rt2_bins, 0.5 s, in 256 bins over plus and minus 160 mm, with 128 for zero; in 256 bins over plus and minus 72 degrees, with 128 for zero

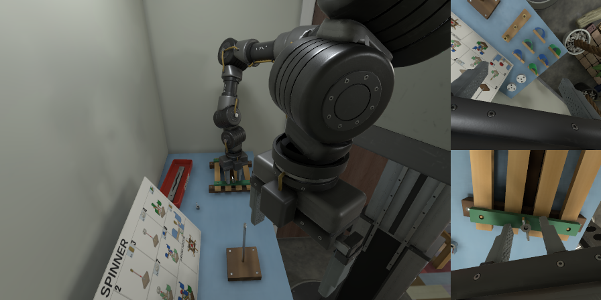R 178 -518 64, 0 0 -100, -99 16 0, 42. L 457 -9 423, 0 0 -100, 0 100 0, 110. Base. Camera 628 102 687, -47 -71 -53, -83 56 -1

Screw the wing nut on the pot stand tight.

0 109 115 131 128 128 128 158 128 128 128 128 128 128 0 128 128 128
